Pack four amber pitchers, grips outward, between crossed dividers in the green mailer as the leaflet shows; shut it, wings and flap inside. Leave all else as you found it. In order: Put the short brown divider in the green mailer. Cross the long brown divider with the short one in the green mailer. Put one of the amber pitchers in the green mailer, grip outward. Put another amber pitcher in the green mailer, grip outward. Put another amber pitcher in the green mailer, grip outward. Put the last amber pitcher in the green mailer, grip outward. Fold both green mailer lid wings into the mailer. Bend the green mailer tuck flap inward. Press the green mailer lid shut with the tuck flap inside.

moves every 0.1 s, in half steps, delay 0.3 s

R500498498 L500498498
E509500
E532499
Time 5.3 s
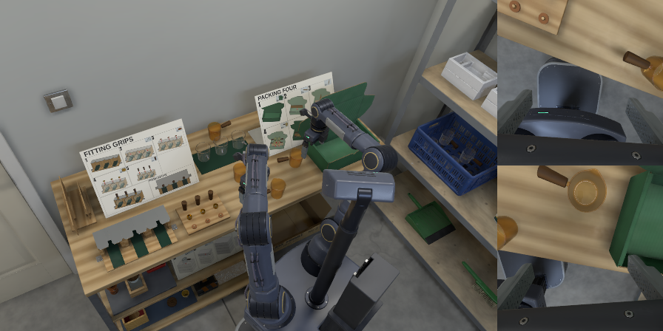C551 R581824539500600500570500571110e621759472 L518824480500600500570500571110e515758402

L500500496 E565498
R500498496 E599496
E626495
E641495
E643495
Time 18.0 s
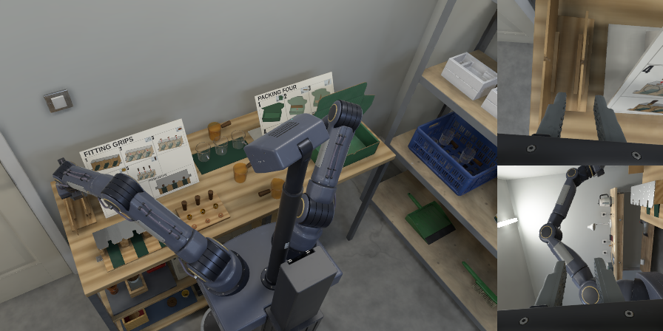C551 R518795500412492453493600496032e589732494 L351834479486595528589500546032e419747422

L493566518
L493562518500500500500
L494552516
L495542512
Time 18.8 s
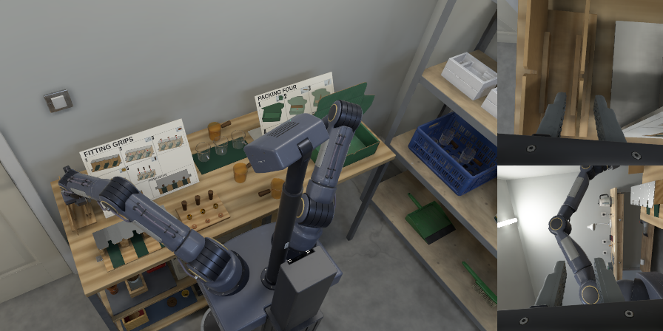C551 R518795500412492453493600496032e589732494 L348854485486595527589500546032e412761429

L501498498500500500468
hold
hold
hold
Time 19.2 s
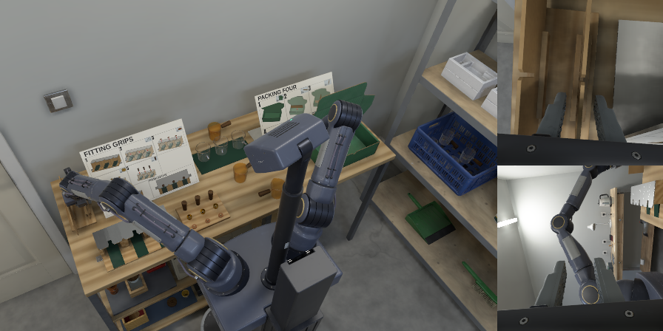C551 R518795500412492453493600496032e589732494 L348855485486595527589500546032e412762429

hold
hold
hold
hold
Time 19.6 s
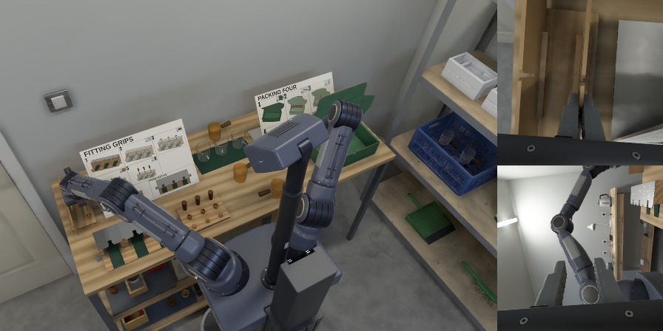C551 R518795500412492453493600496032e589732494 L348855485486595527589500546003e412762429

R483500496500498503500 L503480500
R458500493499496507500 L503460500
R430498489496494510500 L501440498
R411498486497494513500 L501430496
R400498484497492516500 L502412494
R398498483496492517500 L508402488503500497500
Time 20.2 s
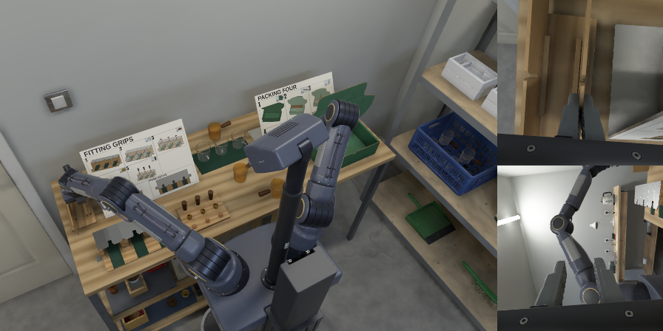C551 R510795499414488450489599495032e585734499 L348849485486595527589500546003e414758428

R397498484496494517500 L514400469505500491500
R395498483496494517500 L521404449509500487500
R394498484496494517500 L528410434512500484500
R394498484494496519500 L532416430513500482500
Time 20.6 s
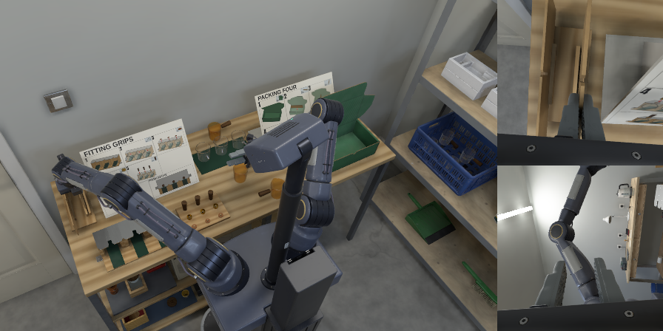C551 R491795497419477446479597491032e577740507 L348832484487595529589498546003e417751426

R398500486493496518500e417558525 L541422432516500479500
R396500486493496518500 L549422434518498476500
R398498486496498517500 L567428444521498473500
R404498488496498517500 L584434459521496470500
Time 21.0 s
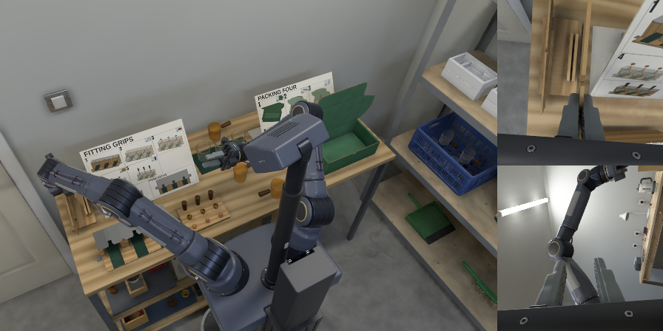C551 R466795494426464444466593486032e558755517 L355812469499593538587482545003e422739409

R426498491495498514500 L601448482521494470500
R447498494495500509500 L611458501523492470500
R476498497 L617470518523492470500
R493498499499502502500 L616474525522494472500
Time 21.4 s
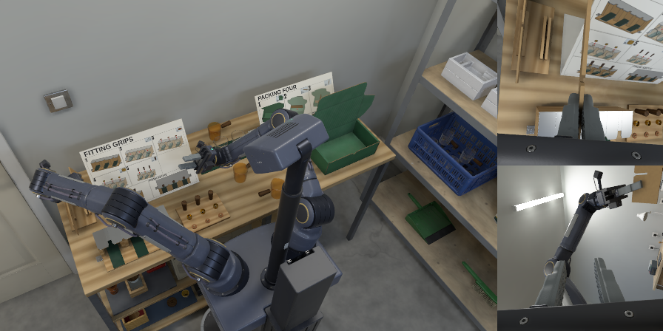C551 R446795491432453443455588481032e542767518 L370799460515585551580459544003e431730397

L614474533522496472500
L612474536522498472500
L610472541521500473500
L611470544521502473500
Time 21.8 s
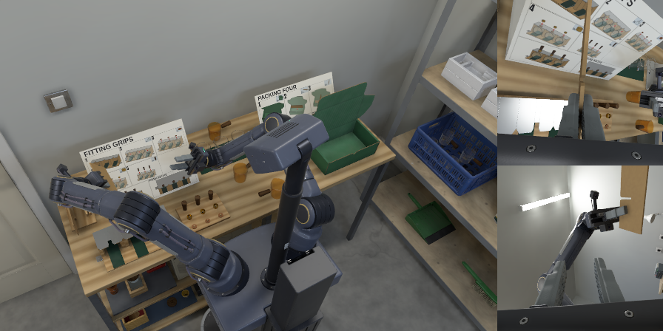C551 R443795491433451444454586480032e539770518 L394793465528571565568438539003e441723390

L606470542522502474500
R501496498 L602470541521502476500
R488488487 L579474532517502483500
R473476473 L554482523512502489500
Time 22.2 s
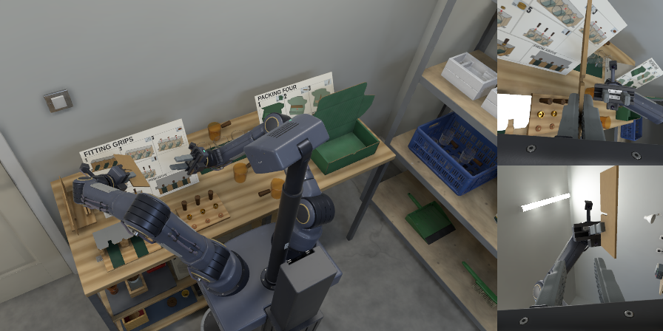C551 R443795491433451445454586480032e539769518 L416788474540554574554421528003e448721387

R461468463 L528490511507502492500
R458466460
R464470466e472486481
R474478475
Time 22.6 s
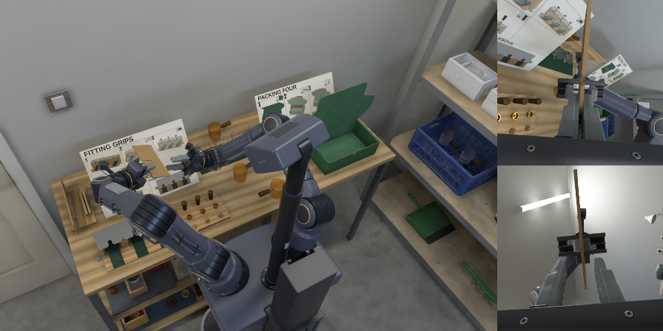C551 R437791487433451444454586480032e536768516 L428784479546543578547414520003e450720386

R488486487
hold
hold
hold
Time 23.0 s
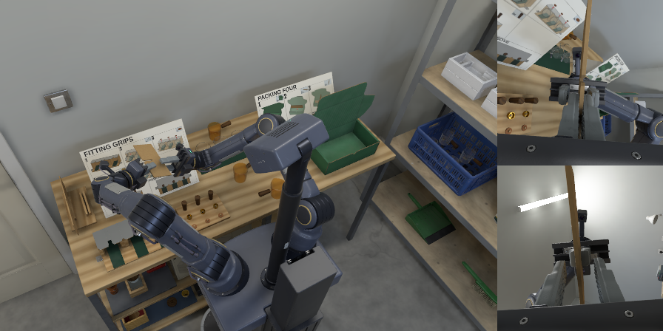C551 R431786481433451444454586480032e532766513 L428784479546542578546413519003e450719386

hold
hold
R506498500
R507498498
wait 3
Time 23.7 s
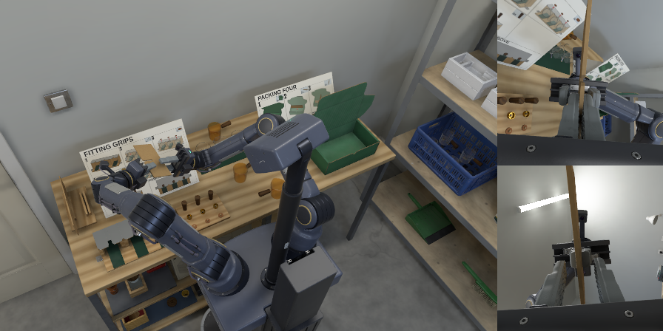C551 R431786481432451445454586480032e532766513 L428784479546542578546414520003e450719386

R503498500502500501468
hold
hold
hold
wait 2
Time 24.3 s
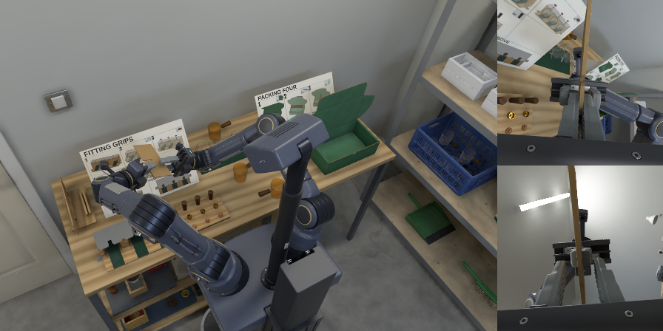C551 R431786481433451444453586481032e532765513 L428784479546542578546414520003e450719386

hold
hold
hold
hold
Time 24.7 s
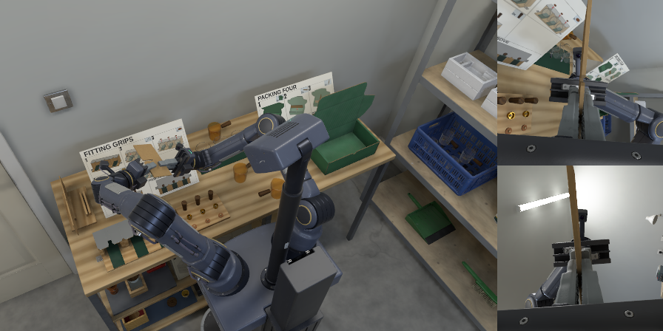C551 R431786481433452444454586481003e532765513 L428784479547542578546413519003e450719386

L503498500500500500529
hold
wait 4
L499494489
L488484471
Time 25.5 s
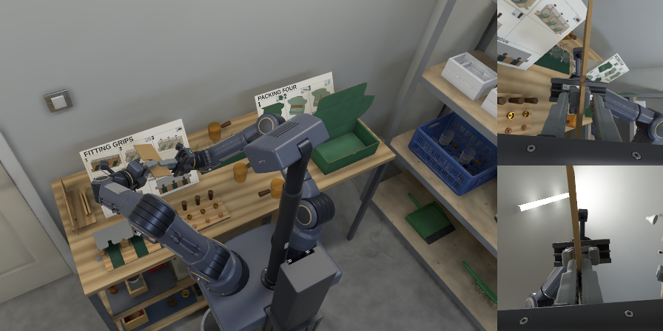C551 R431786481433451444453586481003e532765513 L428784479547542578546413519032e449720386

L474476454500500503500
L460474439497500503500
R513500498501500496500 L444492443492500509500
R528502495505498491500 L422524456486500519500
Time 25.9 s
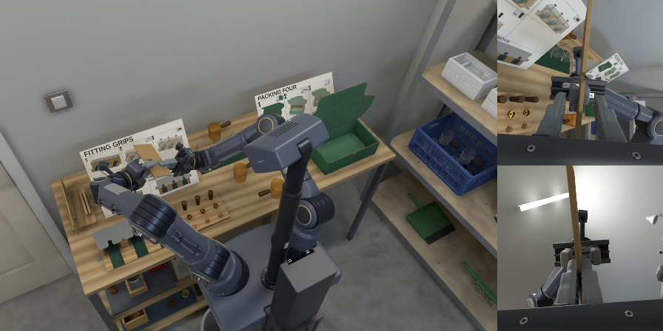C551 R431786481433451444453586481003e532765513 L426782475546542578546413519032e452719385

R551506494510498485500 L412554471479502527500
R572512491514498478500 L408570481477502530500
R590514488517498472500 L408574486475502531500
R596516488519498469500 L409574489474500533500
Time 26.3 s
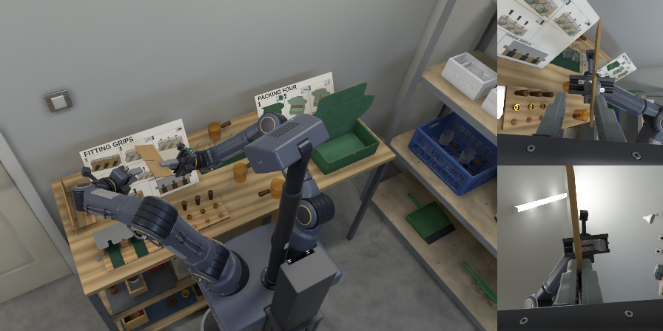C551 R435787481431455443457589482003e537761513 L412783465542552575554420525032e448720386

R598516488519496469500 L407574488474500533500
R598516488519496469500 L406574487474502533500
R596516488519498469500 L408570486475502531500
R600518489519498469500 L406572487474504533500
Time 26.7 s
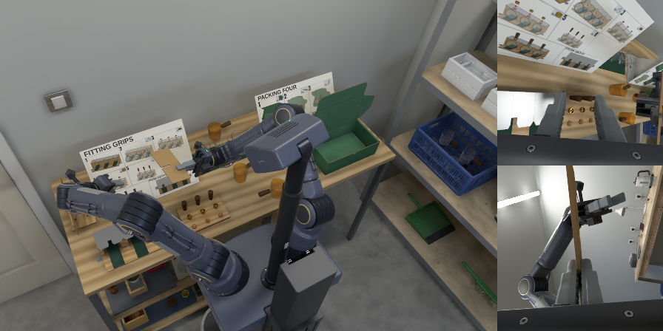C551 R453790479424478439477597494003e553744508 L392799462529572563570440537032e437725392

R600518489519498469500 L407570488472504532500
R597516489519498469500 L407570488474502530500
R597516489519500469500 L410568488474502530500
R599516491519500469500 L410568485474504530500
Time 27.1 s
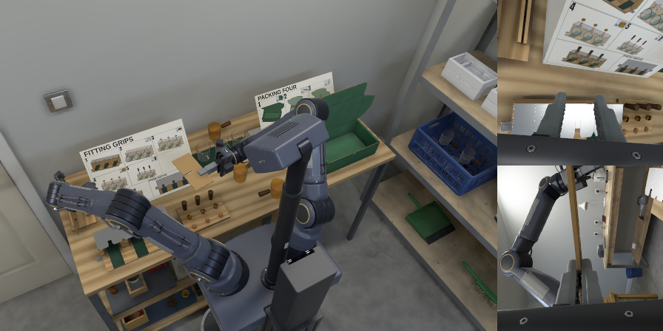C551 R473794476423503436499600506003e568731497 L372814459513587547582464544032e427732400

R600516492519500469500 L420558488475504526500
R594516492518500470500 L440544493483502520500
R585514494515500473500 L463526494488500514500
R563510494511500481500 L486510495
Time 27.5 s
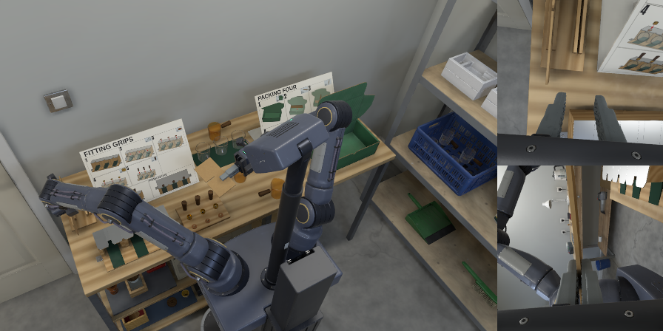C551 R490797475425525439518597518003e579723484 L355827457497595532588487546032e421739407

R540506497508500488500
R518502500
hold
hold
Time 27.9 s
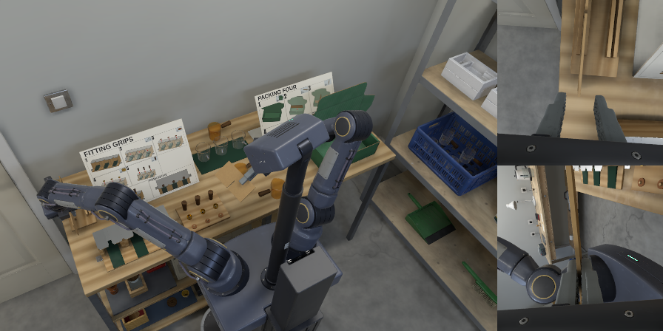C551 R508800473431546444536589528003e590718468 L346834456488597523589500546032e417744412

hold
hold
L500518506
L496538510
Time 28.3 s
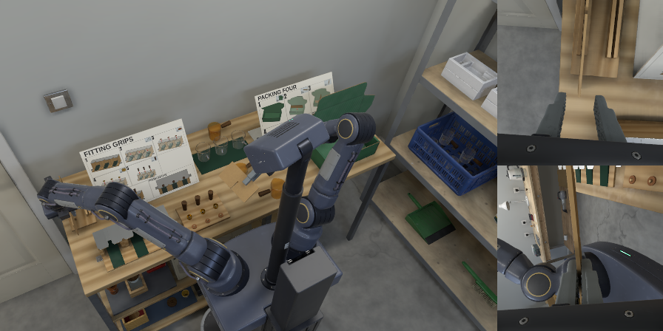C551 R509800473432547444537588529003e590718467 L346834456488597523589500546032e418744412

R501500498 L495558514
L494562516
L495562514
L495556512
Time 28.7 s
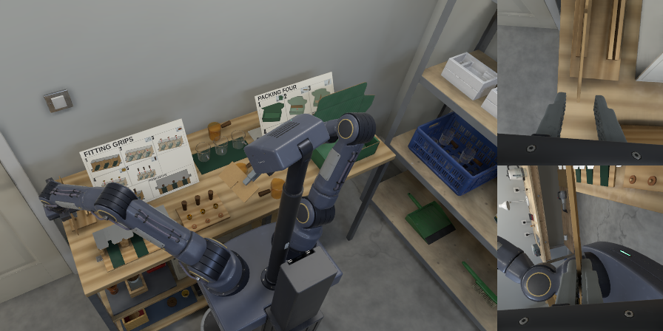C551 R509800473432547444537588529003e590718467 L345839458488597523589500546032e416746414

L495542509
L498530506
L500516503
hold
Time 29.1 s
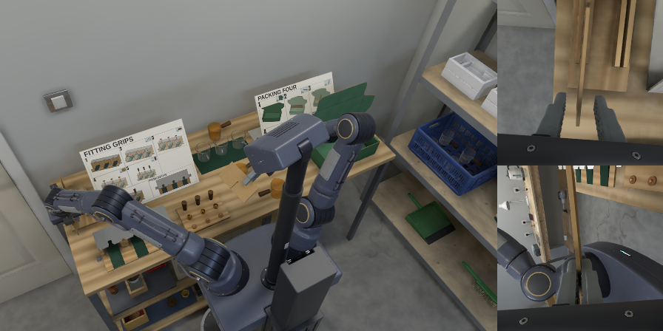C551 R509800473432547444537588529003e590718468 L343853461488597523589500546032e411756418

L503498500
L503496500502502501468
hold
L501498498500500500500
hold
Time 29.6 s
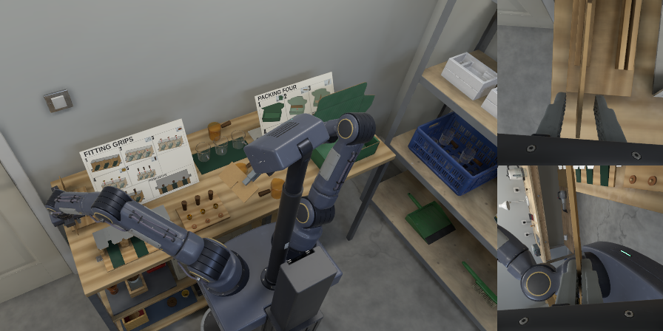C551 R509800473432547444537588529003e590718468 L343855461488597523589500546032e410757418

hold
hold
hold
hold
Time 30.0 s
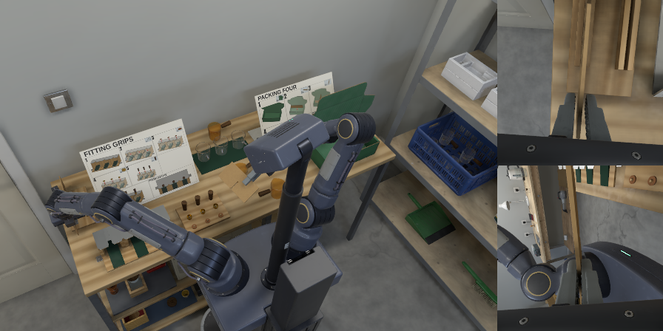C551 R509800473432547444537588529003e590718468 L343855461488597523589500545004e410757418

R512504508505502494500 L503480500
R523508520511502488500 L503460500
R536514532517504483500 L503442500
R545520542523506480500 L503432500
R551524548525508477500 L503414497
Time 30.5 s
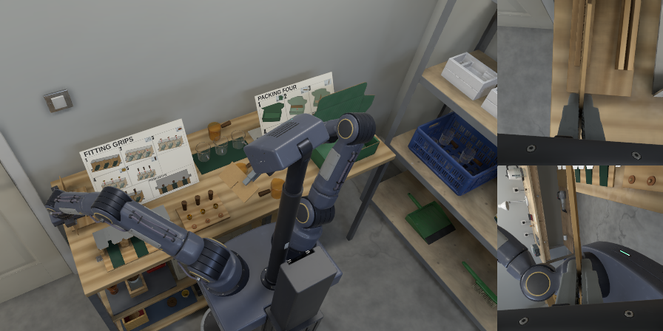C551 R510801474433550445540586530003e591718466 L343853461488597523589500545003e411755418

R553524549525508474500 L508400491
R553524549528510474500 L520398477500502500500
R553522549527510476500 L533410460
R554522550527508476500 L544422440500502500500
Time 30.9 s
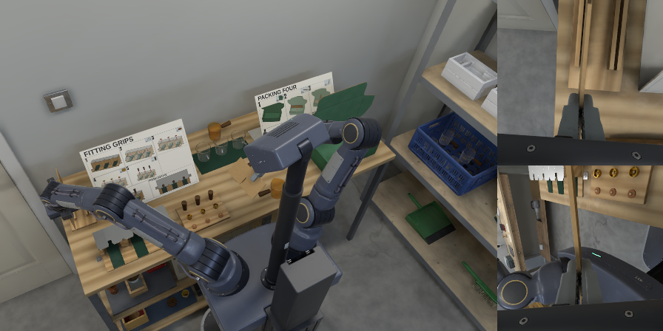C551 R517805482438565455551576539003e594718461 L343841461488597523589500545003e414750416

R553522552527508476500 L555438431498504499500
R552520550528510477500 L561460424498504499500
R553520549528510477500 L564480418498504499500
R554520550528510477500 L568494413498504499500
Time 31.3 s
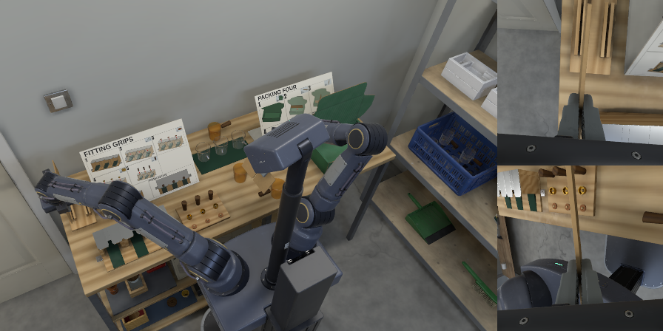C551 R530810494451584475568554549003e597718455 L350820452488596523590501544003e426734406

R554518550528510477500 L568500413498506499500
R552518550528510477500 L565502416
R549516548528510480500 L561500421500504500500
R539512537522508484500 L550498437
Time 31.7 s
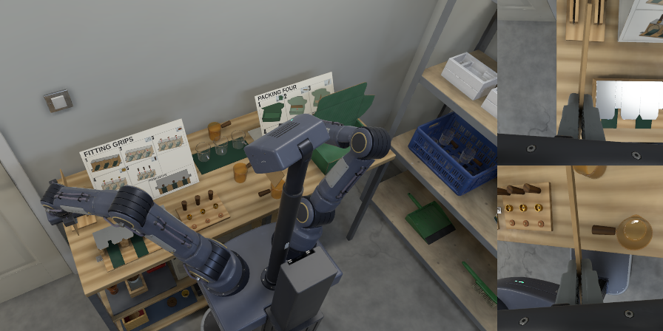C551 R540814505465593496579532552003e598718452 L363817435489597523591501541003e437725394

R527508524515506489500 L535496457498502499500
R515504513 L518498476
L508498491
hold
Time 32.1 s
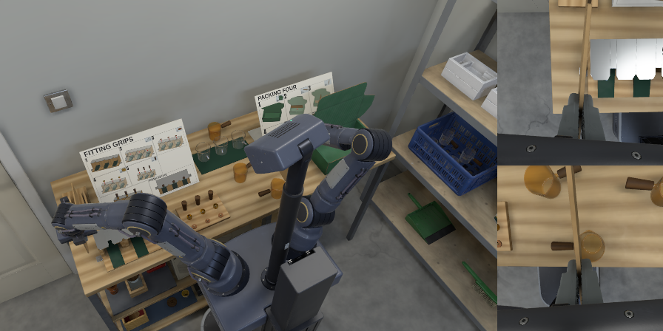C551 R549818514478596514585512551003e598718451 L375817420489597523592501539003e446721387

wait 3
R501500498
R500500497
hold
hold
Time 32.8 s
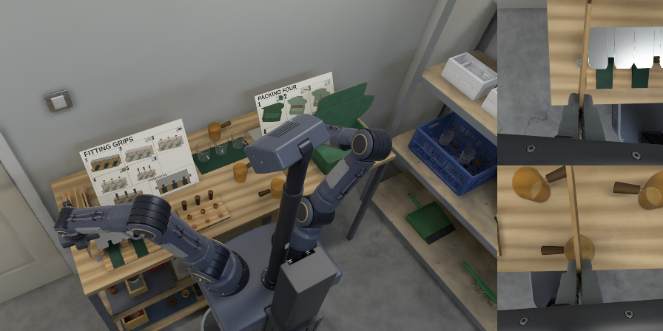C551 R550818515479597516586510550003e598718451 L376817418490597523592500539003e447720387

hold
B500498500
B499493500
B498484500
B497475500
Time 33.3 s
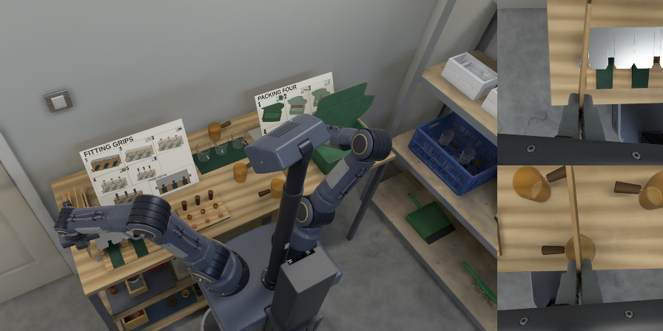C551 R550818514479597516586510550003e598718451 L376817418490597523592500539003e447720387

B496466499
B494458499
B493451499
B493445500
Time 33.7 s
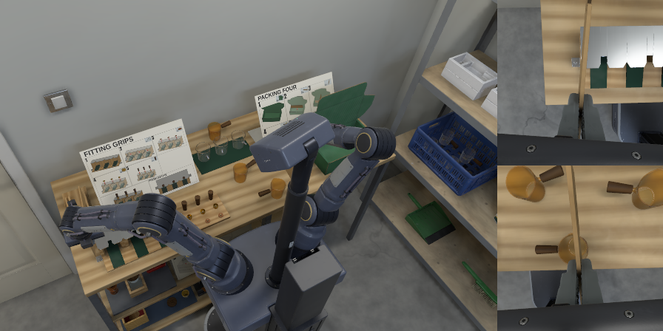C551 R557818517479597516586510550003e607718454 L383817421490597523592500539003e456720390

B493440499
B492434499
B491431499
B490429500
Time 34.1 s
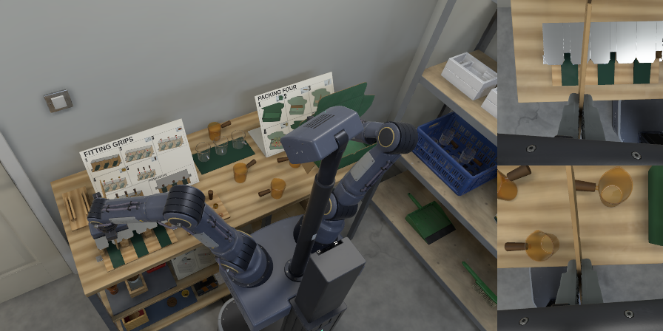C551 R577818525479597516586510550003e628718462 L403817429490597523592500538003e477720399

B490429499
B491427499
B491426499
B491430499
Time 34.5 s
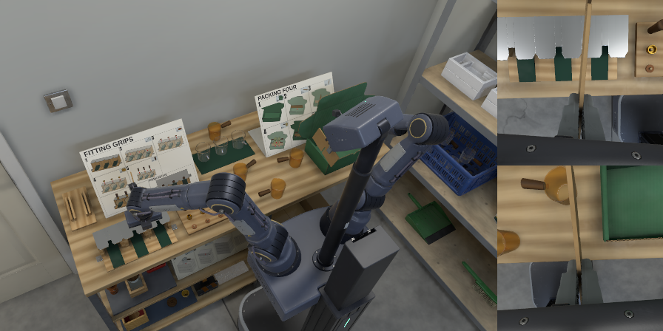C551 R605818535479597516586510550003e655718472 L430816440490597522592501538003e504720409

B491431499
B492437499
B492440500
B493448500
